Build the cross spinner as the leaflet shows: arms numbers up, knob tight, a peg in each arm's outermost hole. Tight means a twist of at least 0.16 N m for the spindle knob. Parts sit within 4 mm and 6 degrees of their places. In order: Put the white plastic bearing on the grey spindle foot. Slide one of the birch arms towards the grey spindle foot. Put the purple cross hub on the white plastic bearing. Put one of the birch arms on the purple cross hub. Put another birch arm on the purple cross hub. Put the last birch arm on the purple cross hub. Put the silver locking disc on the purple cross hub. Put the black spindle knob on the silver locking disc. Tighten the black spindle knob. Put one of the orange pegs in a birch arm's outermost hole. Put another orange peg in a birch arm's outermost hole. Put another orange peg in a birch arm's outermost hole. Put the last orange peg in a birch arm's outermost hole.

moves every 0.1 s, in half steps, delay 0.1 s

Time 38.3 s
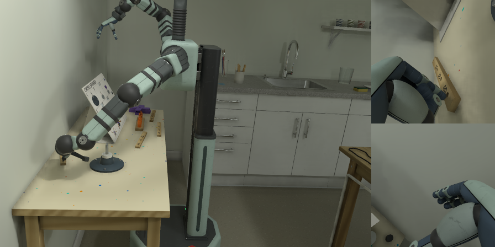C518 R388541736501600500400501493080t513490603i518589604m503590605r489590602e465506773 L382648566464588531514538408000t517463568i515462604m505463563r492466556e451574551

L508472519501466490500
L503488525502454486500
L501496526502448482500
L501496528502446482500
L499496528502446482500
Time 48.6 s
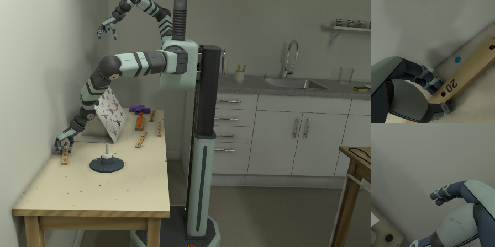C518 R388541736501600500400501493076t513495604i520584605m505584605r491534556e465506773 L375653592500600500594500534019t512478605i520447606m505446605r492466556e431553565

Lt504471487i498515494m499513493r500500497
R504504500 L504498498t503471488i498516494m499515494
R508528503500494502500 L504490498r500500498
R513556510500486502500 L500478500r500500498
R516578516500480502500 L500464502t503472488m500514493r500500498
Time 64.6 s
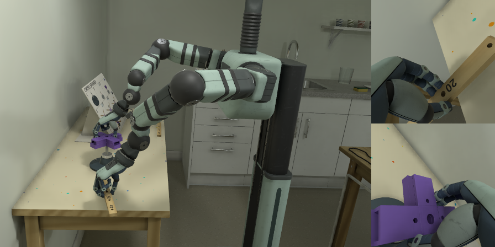C518 R425628569500600499400500491052t513508604i519572605m505574605r491536547e474539624 L444641491500600500593500537016t513477604i520448605m504447605r492464547e502546462

hold
R502498502498500502500
R500500502
R502502502t501530494m498485497
R502502500
Lt501479493m500509496
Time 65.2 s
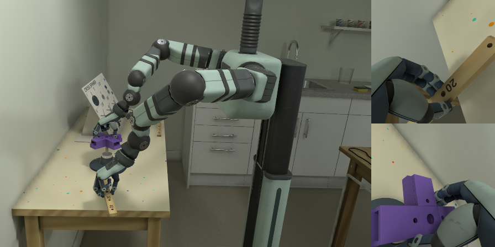C518 R425629569499600498400499491052t513508604i519572605m505574605r491536547e474540624 L444641491500600500593500537016t513477604i520448605m504447605r492464547e502546462

hold
R502498500
hold
R504498502
R506498503
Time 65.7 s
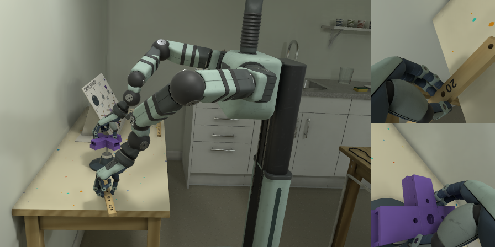C518 R425629569499600498400499491052t513508604i519572605m505574605r491536547e474540624 L444641490500600500593500537016t512477604i520448605m504447605r492464547e502546462

R504500504
hold
R502498504
R500498504
R500498502
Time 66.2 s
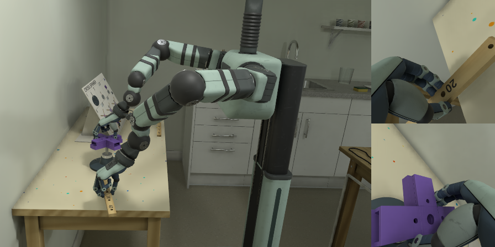C518 R425629569500600498400499491052t513508604i519572605m505574605r491536547e474540624 L444641490500600500593500537016t512477604i520448605m504447605r492464547e502546462

R500498500
Rt502532493m498484497
R502500502
hold
hold
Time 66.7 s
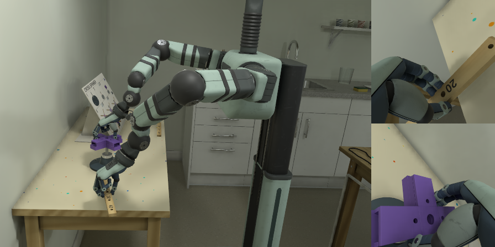C518 R425630569500600498400499491052t513508604i519572605m505573605r491536547e474540624 L444641490500600500593500537016t512477604i520448605m504447605r492464547e502546462

hold
R502508502502500500500
R502520502504502500500
R500532502
R500534502
R500530502
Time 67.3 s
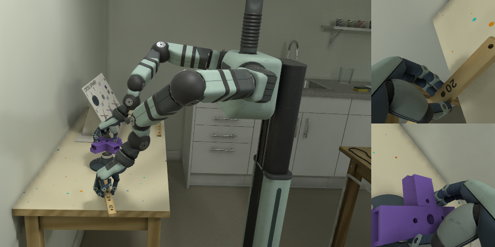C518 R425634569500600500400500492052t513507604i519572605m505573605r491536547e473543622 L444641490500600500593500537016t512477604i520448605m504447605r492464547e502546462

R502520502
R500510502
hold
hold
hold
